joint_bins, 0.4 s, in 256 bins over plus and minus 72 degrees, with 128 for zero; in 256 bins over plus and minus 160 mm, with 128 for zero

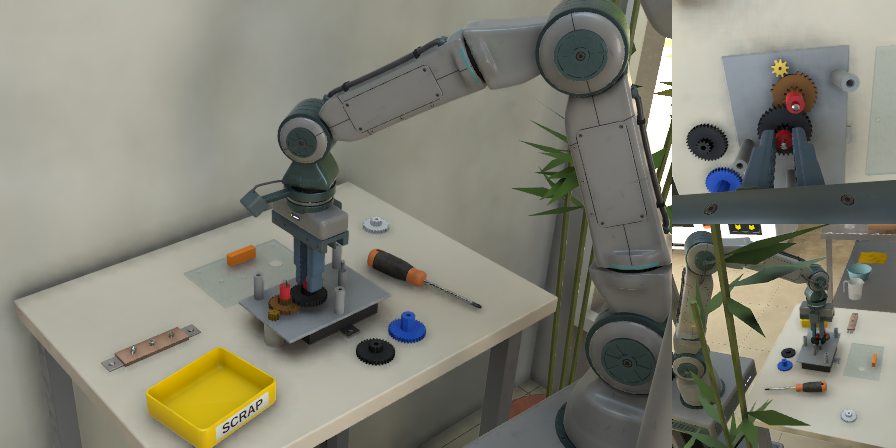R joints -22 14 14 108 -4 59 -55, 430 248 933, -1 0 -100, 100 4 -1, 15. Torso joints 397. Camera -422 875 1617, 68 -54 -49, -61 -79 2

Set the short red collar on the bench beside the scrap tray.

128 126 128 124 129 134 128 1 128
